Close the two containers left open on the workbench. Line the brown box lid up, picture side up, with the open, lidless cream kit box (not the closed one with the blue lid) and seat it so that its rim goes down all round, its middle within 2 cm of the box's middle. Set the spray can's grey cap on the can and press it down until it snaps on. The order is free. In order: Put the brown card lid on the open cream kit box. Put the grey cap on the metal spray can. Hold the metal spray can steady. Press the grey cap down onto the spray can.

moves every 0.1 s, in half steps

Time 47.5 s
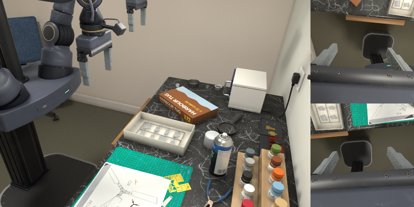C531 R460579420500600500465500406110e384508406 L483567520500600500465500406110e413501555

R498498500 L498498500
R498504500 L498504500
R498518500e502518500 L498518500e502518500
R498536500e502536500 L496536500e502536500
R498550500e502548500 L496550500e502546500
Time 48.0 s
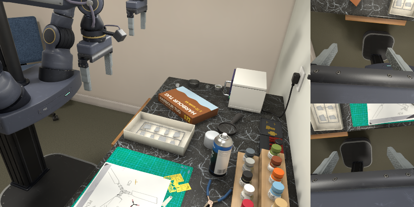C531 R460583420500600500465500406110e384511406 L483571520500600500465500406110e413504555

R498550500e502546498 L498550500e502544498
R496546498e500544498 L498546500e502544498
R498542500e500544500 L498540500e502544500
R498534500e500542502 L498534500e500542500
R498526500e500540502 L498526500e500540500
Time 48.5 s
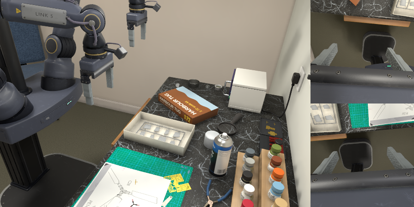C531 R460595420500600500465500406110e385523406 L483583521500600500465500406110e413516555

hold
hold
hold
L498500500
R498500500
R500500502 L500502500500502500460
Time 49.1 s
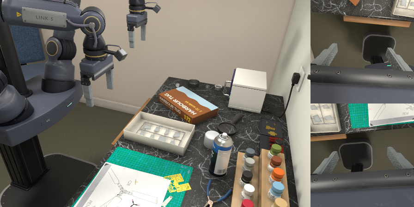C531 R460597420500600500465500406110e384525406 L483584520500600500465500406110e413518555

R503502508502502498500 L508506501500508498460
R509506513 L518514501502514494460
R520510525504504496500 L532522502501524492500
R531514536506508496500 L544530501501532490500
R538518545508510493500 L550532502501536490500
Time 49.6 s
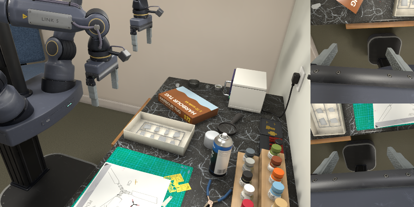C531 R465599425502600503462503408110e388527407 L490589521504600500450503413110e417519554

R542520549510510493500 L550532502501538488500
R544522553511510491500 L552534502501538486460
R544522553509512491500 L550534500503538488460
R544522553509512491500 L550534500503538488463
R544522553510510493500 L550532500501538488500
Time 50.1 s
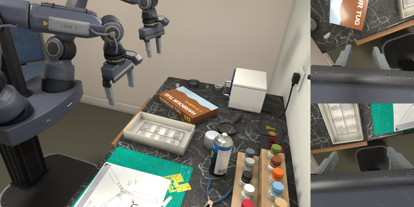C531 R477605438509599510454514413110e397530410 L504598521514599499424510435040e425522552

R544522551510510493500 L550532500501536488500
R546520553509512491500 L550532498501536488500
R544520551509512491500 L548532498501538488500
R544520553511510491500 L550532500501538488500
R544522553509510491500 L550534500503538488500
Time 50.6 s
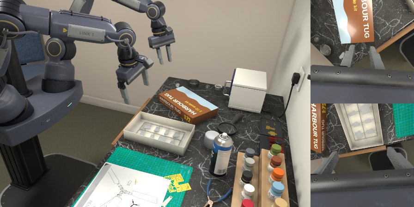C531 R487610450516597517447523418110e407535415 L516606521522597494410518461032e434527552

R546522553509512491500 L550534498503538488500
R546522553509512491500e538530519 L550532498501538486500
R544520549509510491500 L548532498501536488500
R544520551509510491500 L548532498501538488500
R546520551511512491500 L548532498501538488500
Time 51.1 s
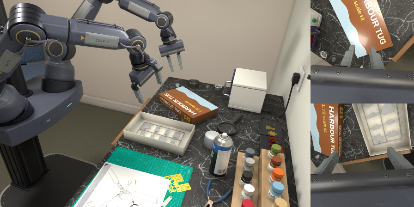C531 R500616464525594523441533426110e416542421 L529615520529595487404528493032e443535554

R544520551512512493500 L548532500501538488500
R544520551510510493500 L548532498503538488500
R544520549509510491500 L546532497503536488500
R544522551509512491500 L548532496501536488500
R544520549509512491500 L548532496501538488500
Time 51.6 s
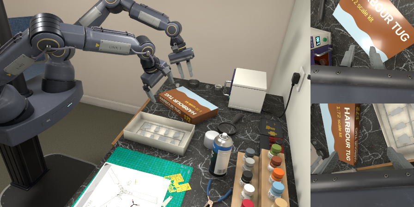C531 R514622479534590528436544437110e424550430 L544625520533592477412539528032e454547557

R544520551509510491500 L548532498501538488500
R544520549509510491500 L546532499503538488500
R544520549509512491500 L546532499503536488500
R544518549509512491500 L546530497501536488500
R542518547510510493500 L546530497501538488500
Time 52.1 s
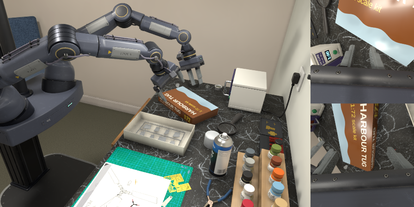C531 R526628492543584531434553447110e431561441 L557634520532589467431546556032e464564558

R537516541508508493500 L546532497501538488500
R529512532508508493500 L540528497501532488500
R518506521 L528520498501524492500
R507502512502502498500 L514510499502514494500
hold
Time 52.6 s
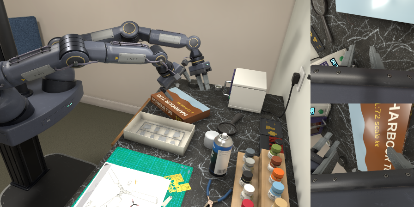C531 R533631500548581533433558454110e434569449 L566641520530587460450550571032e471581551

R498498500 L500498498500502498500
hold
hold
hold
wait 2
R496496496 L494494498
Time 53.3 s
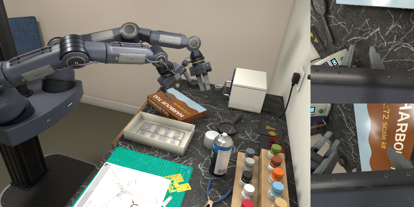C531 R533631500548581533433558454110e434570449 L567641519530586459452550572032e471582551

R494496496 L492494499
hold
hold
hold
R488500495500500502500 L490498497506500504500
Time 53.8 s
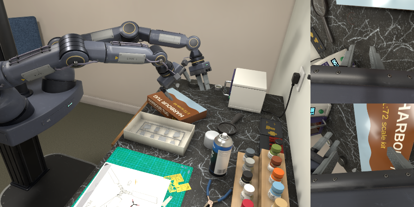C531 R533631500548581533433558454110e434569449 L566641519530586460452550572032e471581552

R475500492498502504500 L480498496511500507500
R459498485495502508500 L467498490519500513500
R444500482491500513500 L457502491525498518500
R444506480491500513500 L453502490530500520500
R455516483493500511500 L451502492530500520500
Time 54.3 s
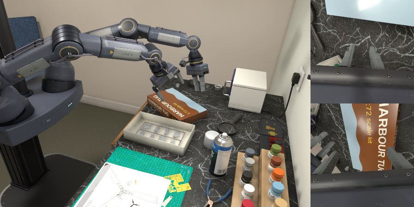C531 R523632496542586529429551452110e430560445 L558642517519595476447531579032e470576546

R473532492494500506500 L455500493529498518500
R490546499 L459506493525498516500
R498552502 L471526492517500513500
R502548502e516536499 L479546494509500507500
R504536504 L486560495
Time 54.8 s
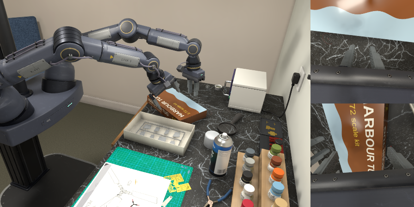C531 R520643496539588526427547450110e432564446 L550647516507600494444509582032e471575539

R504522504 L488562495
R504508506 L487544493
R506502506 L487520491
R506498506 L485502489
R504496504 L485498491
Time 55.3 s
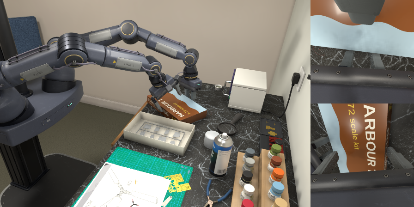C531 R522646497539588526427547450110e434568447 L548657514507600494443509582032e471576540

R502496504
hold
R502496502502500498500
R502496502
hold
R502494502 L494498494
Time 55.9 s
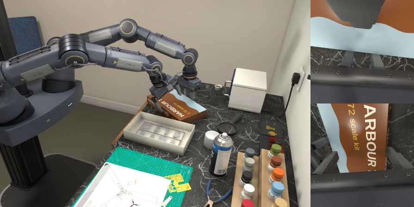C531 R522647497538589526427546450110e434569448 L547656514507600494443509582032e471575541

R502482502 L494486494
R502466502 L494470494
R502440502 L493444492
R500422498 L491426491
R497418484502496496500 L485422481500496500500
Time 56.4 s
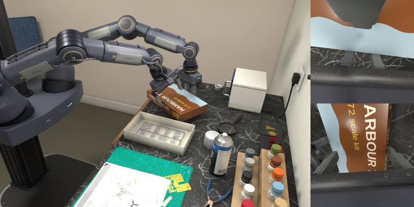C531 R522639497538589526427546450110e432564448 L547649514507600494443509582032e469570540

R491430467502488498500 L475434468500490502500
R483454437504480498500 L462458445500482502500
R476478416504474498500 L450482426500476500500
R470492400502470496500 L441496412500472500500
R468496398502468498500 L439500410498470500500
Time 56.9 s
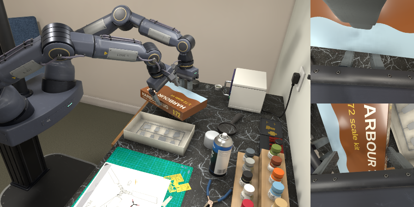C531 R518628483533589531435546439110e428556431 L540638503508600496432509573032e465559536

R468498396502468498500 L437502409498468502500
R468498396504468498500 L435500407500468502500
R468500398504468498500e479518411 L435500407500470500500
R468500402502468498500e482524421 L437502409498470500500
R474504418502472498500 L446506420498474500500
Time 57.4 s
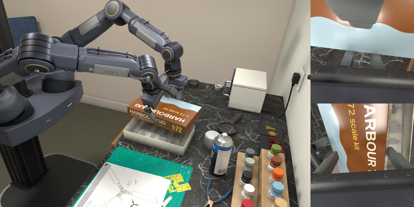C531 R509629453522589540457546423110e422558408 L524639479509600498413509548032e460552525

R479510437502478498500 L457512435500480500500
R487518465 L473520460500488500500e504512476
R493522485502494500500 L484524479
R496516500 L493516492
hold
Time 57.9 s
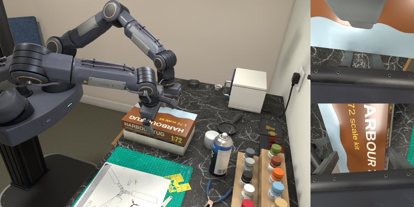C531 R506633443518589543465546418110e421562401 L518643471509600499408509539032e460553520

L496498496
hold
hold
R494500502506500494500 L494496496502500496500
R490504501507500489500 L492496495503500492500
R492506501 L492500495504500494500
